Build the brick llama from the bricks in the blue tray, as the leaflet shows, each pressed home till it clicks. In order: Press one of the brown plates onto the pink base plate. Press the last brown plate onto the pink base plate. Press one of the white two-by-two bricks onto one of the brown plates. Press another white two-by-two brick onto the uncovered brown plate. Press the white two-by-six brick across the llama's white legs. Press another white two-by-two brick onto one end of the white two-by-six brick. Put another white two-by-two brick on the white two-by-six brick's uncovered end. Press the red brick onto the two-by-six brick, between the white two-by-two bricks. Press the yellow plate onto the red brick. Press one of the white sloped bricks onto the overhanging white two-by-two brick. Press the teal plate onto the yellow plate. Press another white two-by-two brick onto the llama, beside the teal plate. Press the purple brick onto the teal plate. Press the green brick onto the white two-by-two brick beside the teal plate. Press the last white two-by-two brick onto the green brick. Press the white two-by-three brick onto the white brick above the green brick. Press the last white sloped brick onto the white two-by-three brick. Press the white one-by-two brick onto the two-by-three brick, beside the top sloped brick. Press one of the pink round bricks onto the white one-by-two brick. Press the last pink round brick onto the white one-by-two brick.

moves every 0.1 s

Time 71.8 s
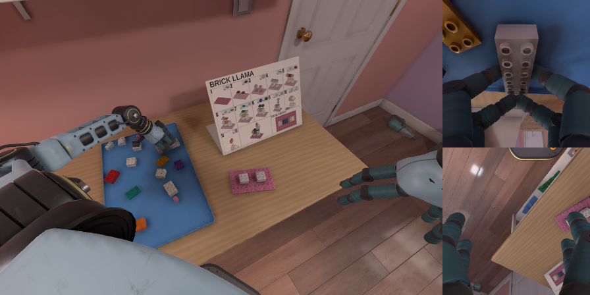C552 R571580279500600500412500548112t519434631i519566631m481566631r481434631e619540221 L445651376541588523450500587025t519521630i519480631m481495625r481505625e396580294

L517462491500502500500r500478486
L534459483500505500500
L553468474500508500500
L565480467500509500500e507505507
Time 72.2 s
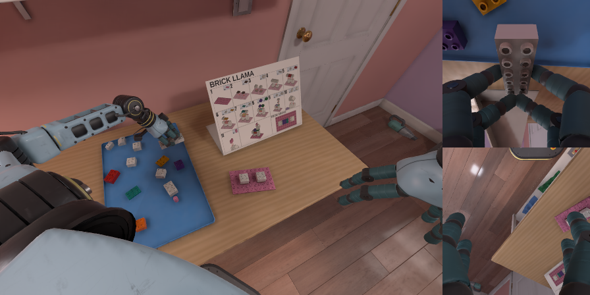C552 R571580279500600500412500548112t519434631i519566631m481566631r481434631e619540222 L454639372541588522454500589025t519521630i519480631m481495626r481505626e394573295

L572490464500510500500
L575494463500510500500
L576495463500510500500
L576495463500510499500
